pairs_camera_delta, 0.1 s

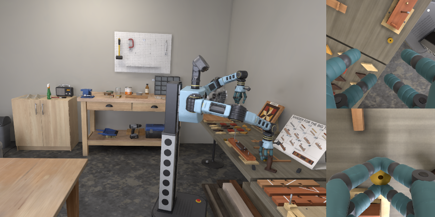R 684 338 1521, -4 98 21, 7 21 -97, 0, tips 19 -3 130, 19 4 130, -19 3 130, -19 -3 130. L 621 -55 1851, -4 98 21, -84 8 -54, 48, tips 19 32 131, 19 -32 131, -19 -13 131, -19 13 131. Base. Camera 660, 4 -98 -21

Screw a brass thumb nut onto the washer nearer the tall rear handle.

R: position x=-12 y=-23 z=+22 rotation rx=+0.6 ry=-14.2 rz=-3.0 thumb thumb_x=-1 thumb_y=+4 thumb_z=-2 index index_x=+0 index_y=-7 index_z=-3 middle middle_x=+0 middle_y=-6 middle_z=-3 ring ring_x=+0 ring_y=+6 ring_z=-3 | L: position x=+0 y=+0 z=+0 grip=+1 thumb thumb_x=+0 thumb_y=+0 thumb_z=+0 index index_x=+0 index_y=+0 index_z=+0 middle middle_x=+0 middle_y=+0 middle_z=+0 ring ring_x=+0 ring_y=+1 ring_z=-1 | base forward=+0 left=+0 turn_left=+0.0
